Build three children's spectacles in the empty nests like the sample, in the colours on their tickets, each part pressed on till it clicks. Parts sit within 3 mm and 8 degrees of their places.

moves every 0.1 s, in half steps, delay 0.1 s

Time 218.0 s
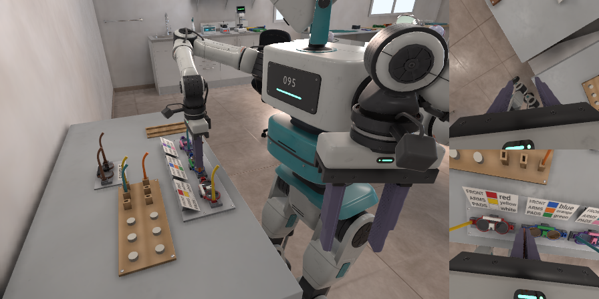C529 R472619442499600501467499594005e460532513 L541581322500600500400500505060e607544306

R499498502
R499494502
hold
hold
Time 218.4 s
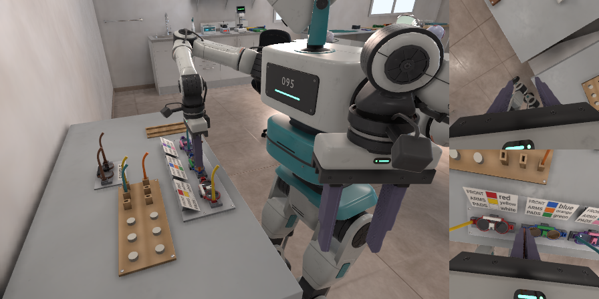C529 R472619442500600500467500594005e460532514 L540581322500600500400500505060e607544306

hold
R498504499
R498506499
R500508500
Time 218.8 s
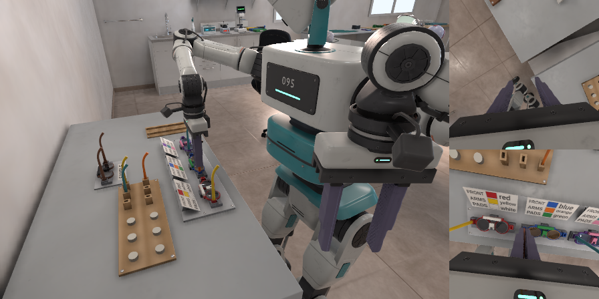C529 R472619442500600500467500594005e460532514 L540581322500600500400500505060e607544306

R500508500
hold
hold
R498504499
R498502499498500499513
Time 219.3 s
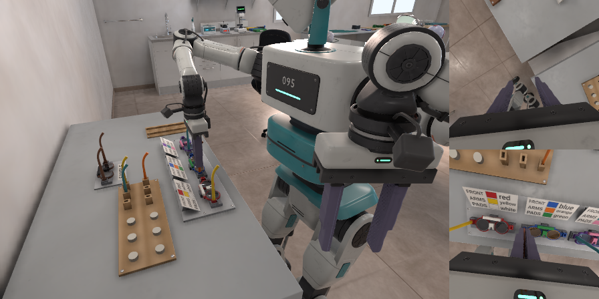C529 R472619442499600500467500594005e460532514 L540581322500600500400500505060e607544306

hold
hold
hold
R500498500
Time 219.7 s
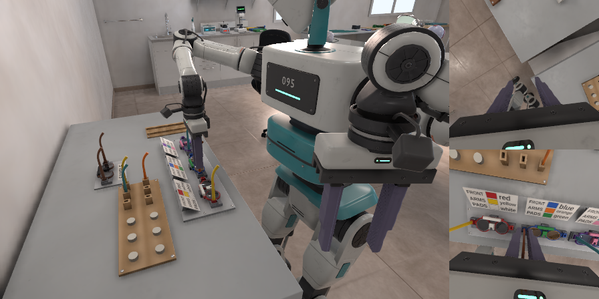C529 R471619442500600500467500594018e460533514 L540581322500600500400500505060e607544306

R498488499
R491482496
R472486490e501488494
R452494486500500500509
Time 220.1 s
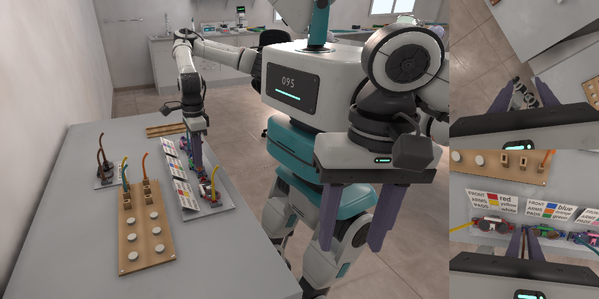C529 R470617442500600499467501594018e460531514 L540581322500600500400500505060e607544306

R425498481
R405502479501498503500
R404506485500498504500
R414510492498500504500
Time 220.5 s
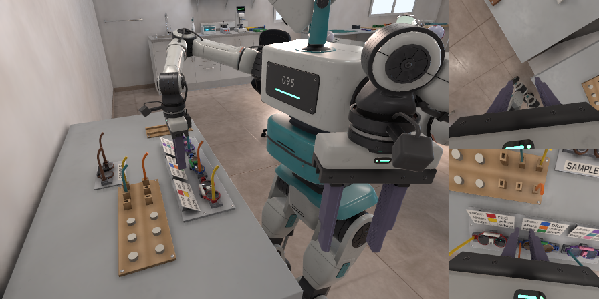C529 R455616438499600500466500594027e459532511 L540581322500600500400500505060e607544306

R433518495498500504500
R454522496
R477514497
R492504499
